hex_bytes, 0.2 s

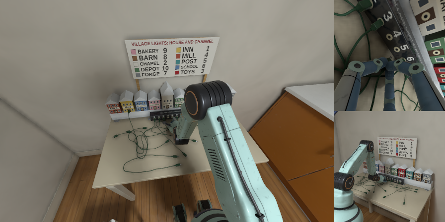R 51 669 541, -10 50 86, 83 -43 35, 2, tips 0 -12 145, 1 1 140, -11 7 146. Base. Camera 1503, 0 71 70, 100 0 0

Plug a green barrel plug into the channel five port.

800800800800800800FFF8008008007E67F37F483F8337F3800800800
